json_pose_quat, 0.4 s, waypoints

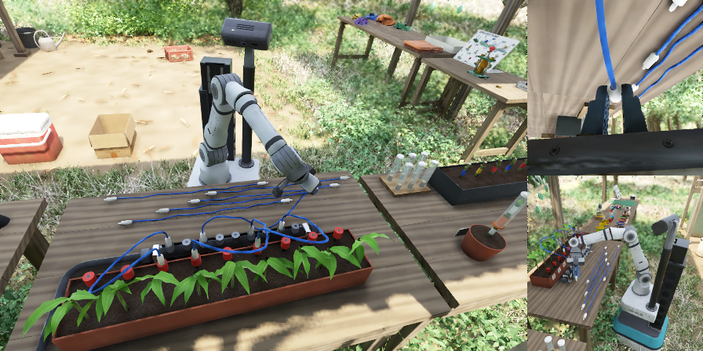R 421 404 102, -36 51 -78, -78 -62 -5, 13. Base. Camera 1111 208 726, -77 3 -64, -2 100 6
{"arm": {"position": [0.421, 0.404, 0.102], "rotation": [0.162, -0.853, 0.404, 0.286], "gripper": 0.013}, "base": [0.000, 0.000, 0.000]}

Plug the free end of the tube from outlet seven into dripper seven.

{"arm": {"position": [0.471, 0.313, 0.202], "rotation": [0.130, -0.908, 0.362, 0.167], "gripper": 0.000}}
